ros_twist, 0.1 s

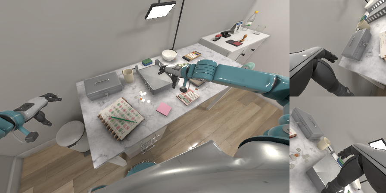R 503 -291 202, 33 -4 -94, 89 35 29, 96, tips 15 -12 123, 21 105 124, 4 106 125. L 500 290 192, 33 3 -94, -89 35 -30, 96, tips 15 12 123, 21 -105 124, 4 -106 125. Base. Head -20 52. Camera 146 -24 588, 58 -21 -79, -34 -94 0

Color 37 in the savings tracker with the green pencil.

right_twist: {linear: {x: 0.000, y: 0.000, z: 0.000}, angular: {x: 0.00, y: 0.00, z: 0.00}}
right_gripper: {position: 0.096}
right_thumb: {thumb_x: 0.000, thumb_y: 0.000, thumb_z: 0.000}
right_index: {index_x: 0.000, index_y: 0.000, index_z: 0.000}
right_middle: {middle_x: 0.000, middle_y: 0.000, middle_z: 0.000}
left_twist: {linear: {x: 0.000, y: 0.000, z: 0.000}, angular: {x: 0.00, y: 0.00, z: 0.00}}
left_gripper: {position: 0.096}
left_thumb: {thumb_x: 0.000, thumb_y: 0.000, thumb_z: 0.000}
left_index: {index_x: 0.000, index_y: 0.000, index_z: 0.000}
left_middle: {middle_x: 0.000, middle_y: 0.000, middle_z: 0.000}
cmd_vel: {linear: {x: -0.027, y: 0.203}, angular: {z: -0.04}}
head: {pan: 0.00, tilt: 0.00}
